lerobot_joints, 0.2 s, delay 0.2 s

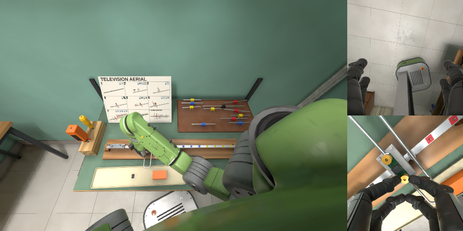R joints -31 -20 61 69 129 142 -50, 399 12 80, -3 5 -100, -89 -46 0, 11, tips 18 -13 146, 18 13 146, -18 6 144, -18 -7 144. L joints 100 -29 71 75 72 -161 135, 19 541 134, 0 0 -100, 96 -28 0, 126, tips 18 74 147, 18 -74 147, -18 -74 147, -18 74 147. Torso joints 797. Base. Head -25 55. Camera 96 -28 773, 52 -24 -82, -42 -91 0
{"right_j1.pos": -30.8, "right_j2.pos": -19.9, "right_j3.pos": 60.7, "right_j4.pos": 69.0, "right_j5.pos": 128.8, "right_j6.pos": 141.5, "right_j7.pos": -50.2, "right_grip.pos": 9, "right_thumb_x.pos": 18.0, "right_thumb_y.pos": -13.4, "right_thumb_z.pos": 146.4, "right_index_x.pos": 18.4, "right_index_y.pos": 13.3, "right_index_z.pos": 146.0, "right_middle_x.pos": -18.4, "right_middle_y.pos": 6.3, "right_middle_z.pos": 144.1, "right_ring_x.pos": -18.4, "right_ring_y.pos": -6.5, "right_ring_z.pos": 143.9, "left_j1.pos": 100.2, "left_j2.pos": -28.5, "left_j3.pos": 71.3, "left_j4.pos": 74.9, "left_j5.pos": 72.0, "left_j6.pos": -161.5, "left_j7.pos": 135.4, "left_grip.pos": 100, "left_thumb_x.pos": 18.4, "left_thumb_y.pos": 74.0, "left_thumb_z.pos": 146.6, "left_index_x.pos": 18.4, "left_index_y.pos": -74.1, "left_index_z.pos": 146.5, "left_middle_x.pos": -18.4, "left_middle_y.pos": -74.1, "left_middle_z.pos": 146.5, "left_ring_x.pos": -18.4, "left_ring_y.pos": 74.1, "left_ring_z.pos": 146.5, "t1.pos": 797.0, "forward.pos": 0.0, "left.pos": 0.0, "turn_left.pos": 0.0, "pan.pos": -25.0, "tilt.pos": 55.1}

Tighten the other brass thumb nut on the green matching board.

{"right_j1.pos": -30.8, "right_j2.pos": -22.2, "right_j3.pos": 65.3, "right_j4.pos": 65.3, "right_j5.pos": 128.9, "right_j6.pos": 141.1, "right_j7.pos": -68.6, "right_grip.pos": 11, "right_thumb_x.pos": 17.9, "right_thumb_y.pos": -15.6, "right_thumb_z.pos": 146.5, "right_index_x.pos": 18.4, "right_index_y.pos": 15.4, "right_index_z.pos": 146.1, "right_middle_x.pos": -18.4, "right_middle_y.pos": 7.9, "right_middle_z.pos": 144.2, "right_ring_x.pos": -18.4, "right_ring_y.pos": -8.5, "right_ring_z.pos": 143.7, "left_j1.pos": 100.2, "left_j2.pos": -28.5, "left_j3.pos": 71.3, "left_j4.pos": 74.9, "left_j5.pos": 72.0, "left_j6.pos": -161.5, "left_j7.pos": 135.4, "left_grip.pos": 100, "left_thumb_x.pos": 18.4, "left_thumb_y.pos": 74.0, "left_thumb_z.pos": 146.6, "left_index_x.pos": 18.4, "left_index_y.pos": -74.1, "left_index_z.pos": 146.5, "left_middle_x.pos": -18.4, "left_middle_y.pos": -74.1, "left_middle_z.pos": 146.5, "left_ring_x.pos": -18.4, "left_ring_y.pos": 74.1, "left_ring_z.pos": 146.5, "t1.pos": 797.0, "forward.pos": 0.0, "left.pos": 0.0, "turn_left.pos": 0.0, "pan.pos": -25.0, "tilt.pos": 55.1}
